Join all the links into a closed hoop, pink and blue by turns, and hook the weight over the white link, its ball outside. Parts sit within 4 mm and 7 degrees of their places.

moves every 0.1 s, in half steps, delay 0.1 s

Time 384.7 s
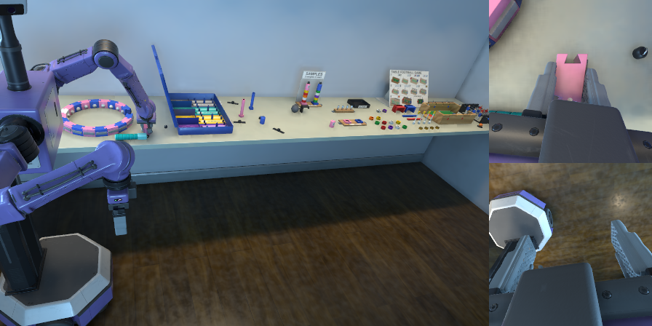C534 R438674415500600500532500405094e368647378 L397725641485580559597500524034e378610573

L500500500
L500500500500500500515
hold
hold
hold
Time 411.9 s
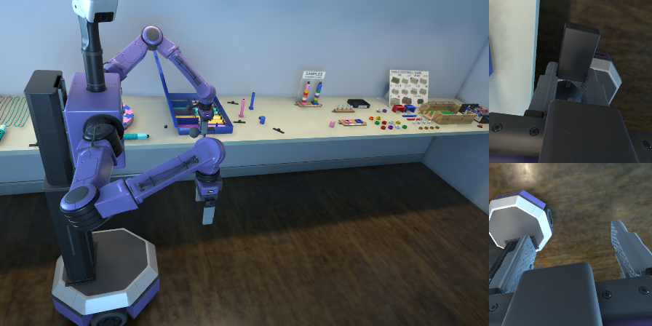C534 R489674432500600500532500405094e419646394 L470707613500600500534500406032e404603626

B444500501
B447500501
B450500501
B454500501
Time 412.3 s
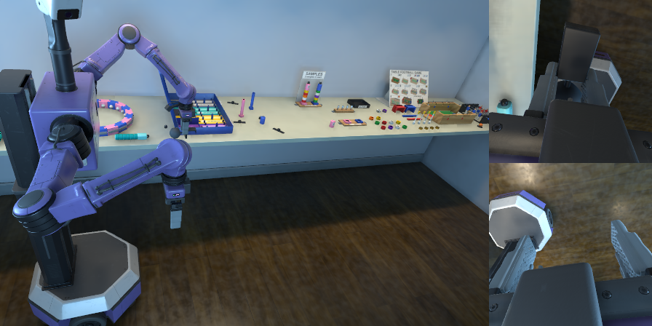C534 R468674425500600500533500405094e398646387 L448707606500600500534500406032e382603619

B459500501
B463500501
B467500501
B471500501
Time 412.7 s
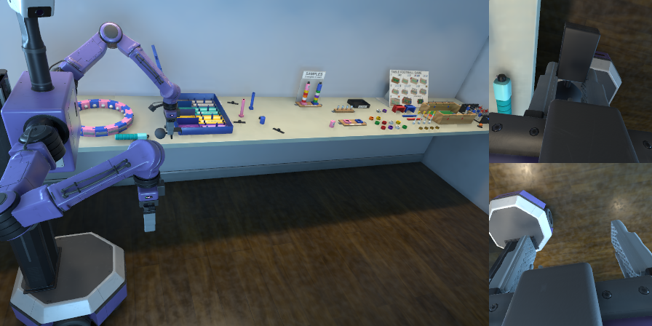C534 R453674420500600500533500406094e383646382 L433707601500600500535500406032e366603614

B476500500
B480500500
B485500500
B489500500
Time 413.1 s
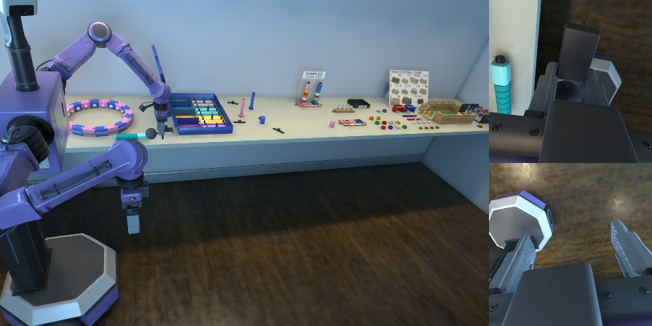C534 R445674417500600500533500406094e375646379 L424707598500600500535500406032e358603611

B494500500
hold
hold
hold
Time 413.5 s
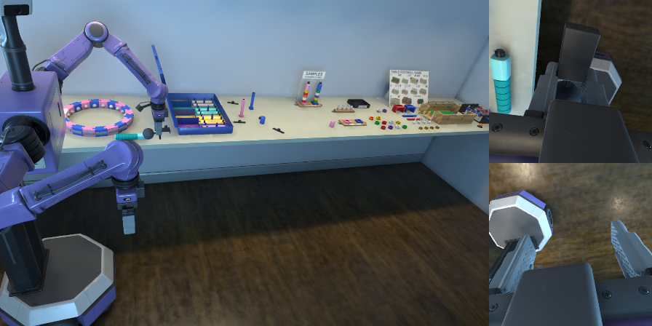C534 R443674417500600500533500406094e374646378 L423707598500600500535500406032e356603610

hold
hold
L470496516500506500500
L441498539500512500500
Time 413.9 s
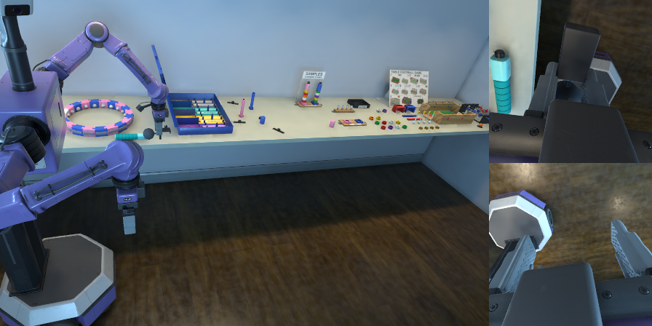C534 R443675417500600500533500406094e374646378 L422707598500600500534500406032e356602611

L414498578500520500500
L402498611500522502500e393510570
L390498630500520502500
L379498630500516502500
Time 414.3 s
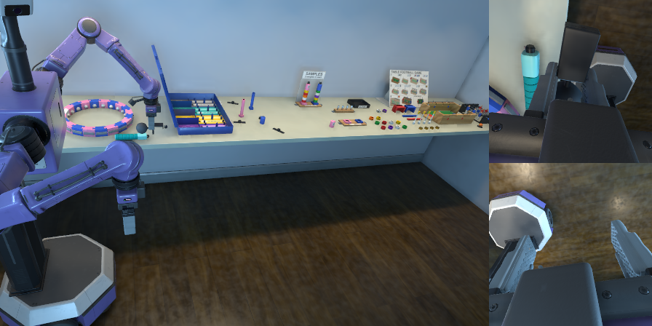C534 R443674417500600500533500406094e374646378 L407707614500600500523500403032e339603621

L366498621500514502500
L358498606500512502500
L368502579500510502500e392488497
L384502556e457436453
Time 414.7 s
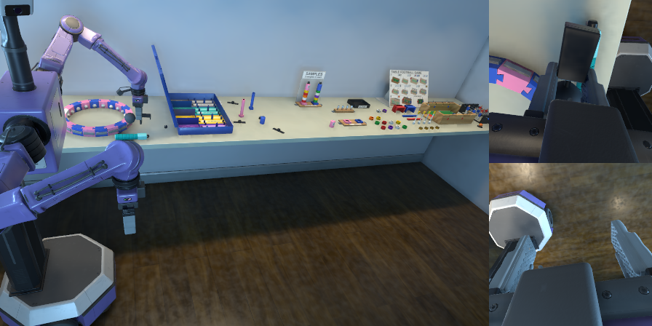C534 R443674417500600500533500406094e374646378 L385707632501600499516499401032e315605627

L400500546e514402421
L396496546502502504500e540396404
L373492551e542408402
L346492554e535426410
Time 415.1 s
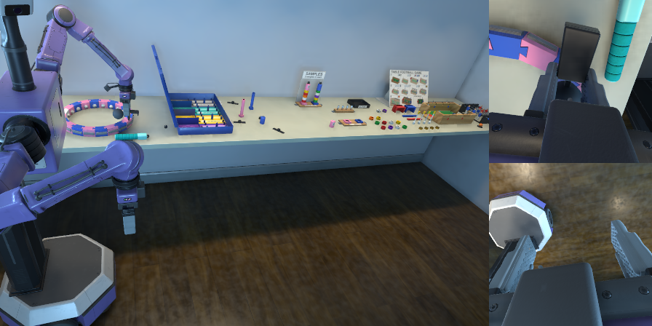C534 R444675417500600500533500406094e374646378 L368708639500600499514499401032e318590613

L329492550502500500500e525444425
L322494541e517462444
L321496529e509476459
L320496518502500502500e503486474
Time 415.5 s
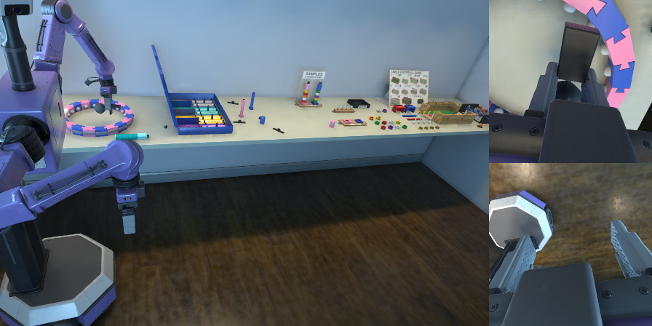C534 R443674417500600500533500406094e374646378 L339707646501600499515499401032e320583603

L319496512e495494487
L318496506e490500501
L316498502e484506512
L317498498e481514522
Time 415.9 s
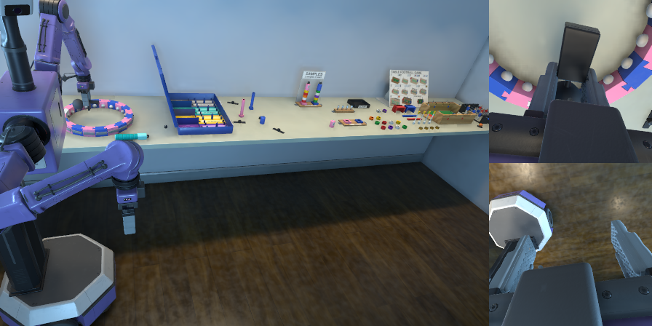C534 R443674417500600500533500406094e374646378 L310707648501600500515500401032e318582602

L319498498e476522531
L333498500e475526537
L359498503e477528540
L397500504e482524534
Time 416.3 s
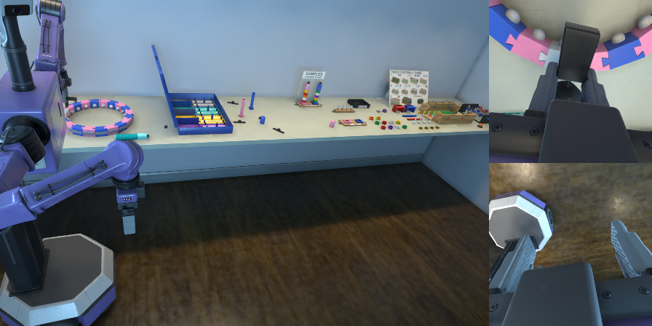C534 R443674417500600500533500406094e374646378 L282707648501600500516500401032e313585607

L439500503e491516523
Le499510512
hold
hold
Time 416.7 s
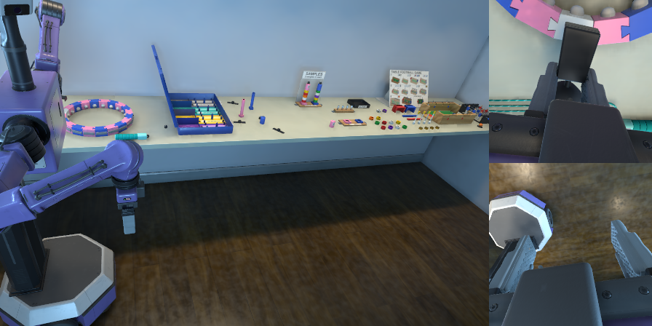C534 R443674417500600500533500406094e374646378 L274707649500600500515500401032e312587610

hold
L500518500e502512514
L500536502500498500500e503524529
L500550500e503532539
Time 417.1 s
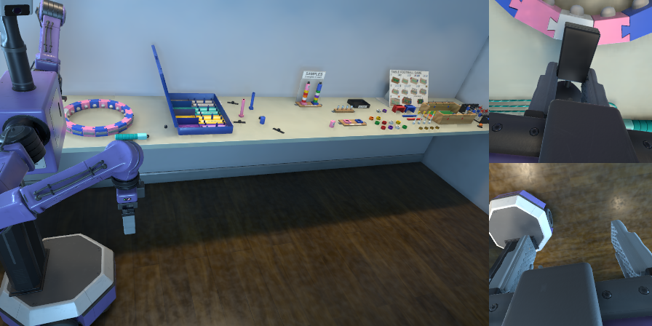C534 R443674417500600500533500406094e374646378 L274709649500600500515500401032e312589612

L500548502e506534537
L498542500e506530533
L500532500e505524525
L500520498
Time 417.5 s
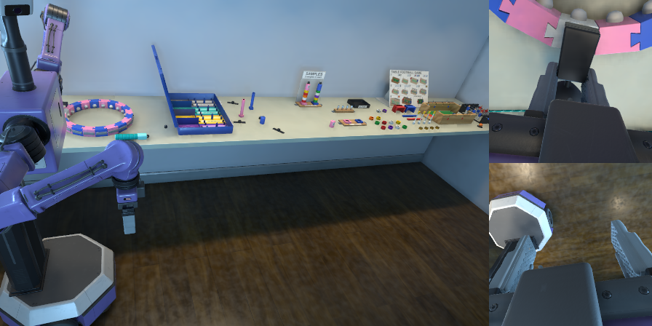C534 R443674417500600500533500406094e374646378 L274717649500600500516500401032e313594618

hold
hold
hold
hold
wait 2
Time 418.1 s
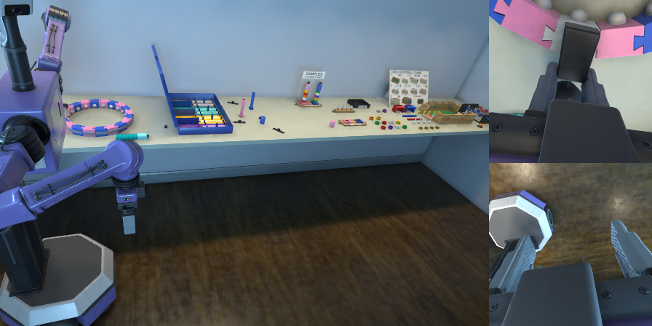C534 R443674417500600500533500406094e374646378 L274718649500600500516500401032e312595618

L498496500
hold
hold
L498498500
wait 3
L500508498
L502518498500498502500e503514512
L502526498e504522519
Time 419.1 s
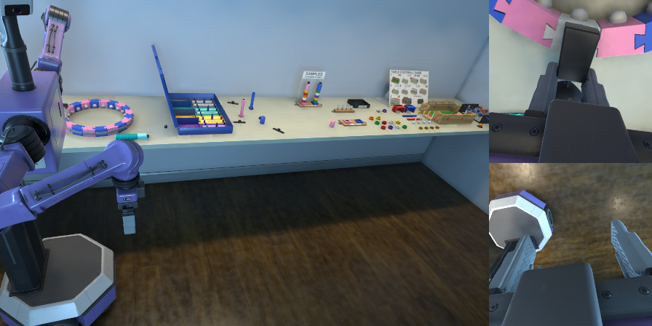C534 R443674417500600500533500406094e374646378 L274719649500600500516500401032e312596619

L500530500e504524521
L500530500e502524520
L500528500e500524518
L500518500e501516512
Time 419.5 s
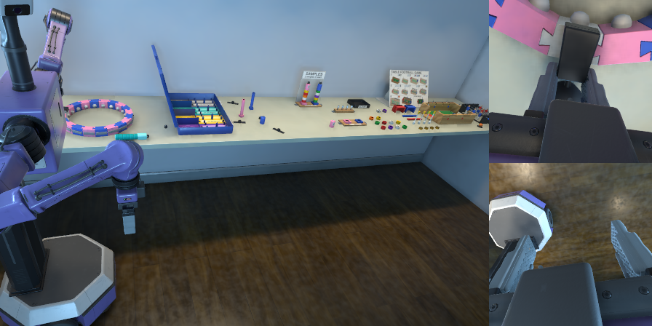C534 R443674417500600500533500406094e374646378 L274724649500600500517500401032e312600622

Le501510506
L500502498
hold
hold
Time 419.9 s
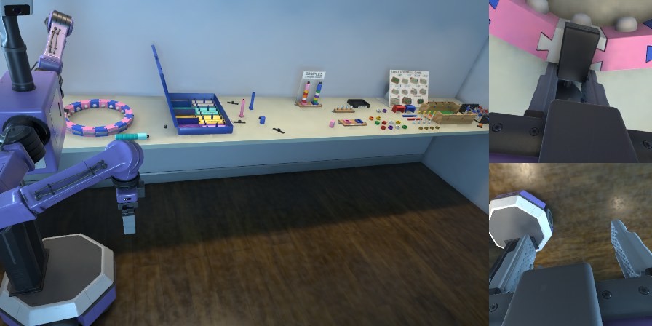C534 R443674417500600500533500406094e374646378 L274726649500600500517500401032e312601623

L500498500500500500500
L500500500500500500528
hold
hold
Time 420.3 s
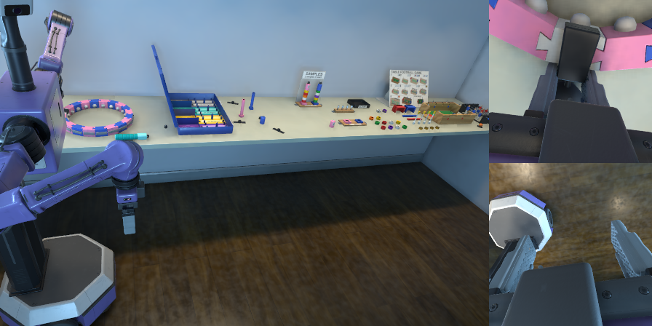C534 R443674417500600500533500406094e374646378 L274726649500600500517500401052e312601623

hold
L500486500e514496498
L500462500e539488493
L502426496e567476480
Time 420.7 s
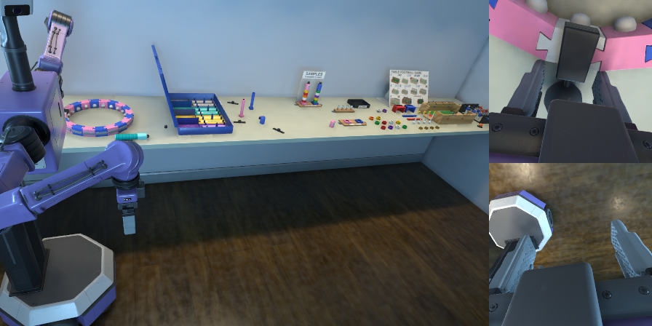C534 R443674417500600500533500406094e374646378 L274725649500600500517500401060e314600623

L505394491e579460461
L510374481e579446443
L518366468e573440426
L521378462e566446423
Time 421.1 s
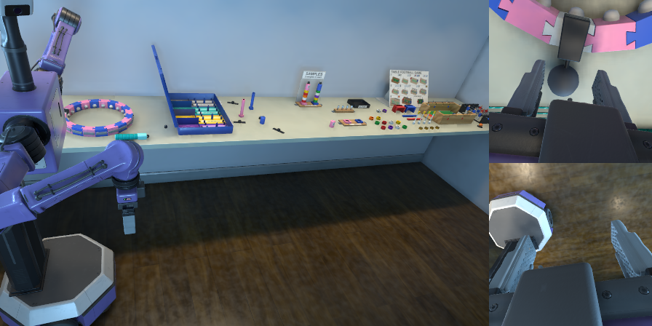C534 R443674417500600500533500406094e374646378 L275708647499600500517500401060e327592615

L519400462e555458430
L514430471e538474450
L508460483
hold
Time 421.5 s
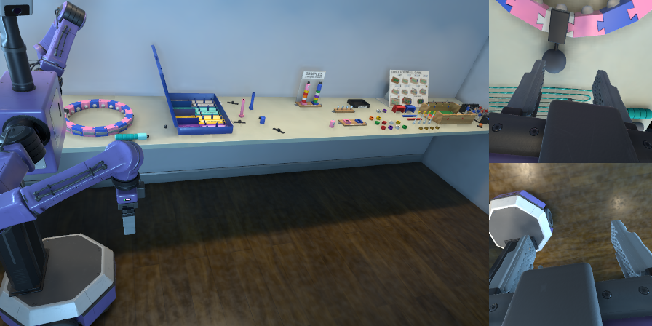C534 R443675417500600500533500406094e374646378 L278692641499600501517501401060e335586605

hold
hold
hold
hold
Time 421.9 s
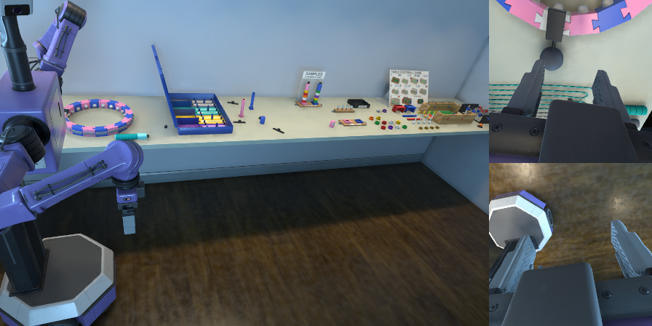C534 R443674417500600500533500406094e374646378 L278691641500600500517500401060e335586605

hold
hold
hold
hold
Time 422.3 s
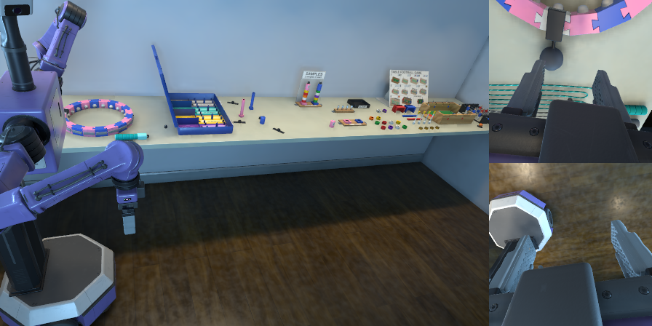C534 R443674417500600500533500406094e374646378 L278691641500600500517500401060e335586605

hold
hold
hold
hold
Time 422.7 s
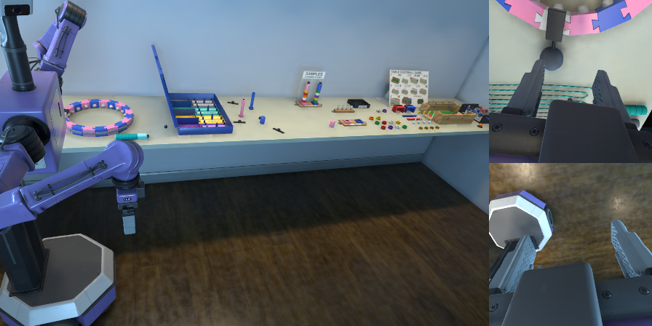C534 R443674417500600500533500406094e374646378 L278691641500600500517500401060e335586605

done
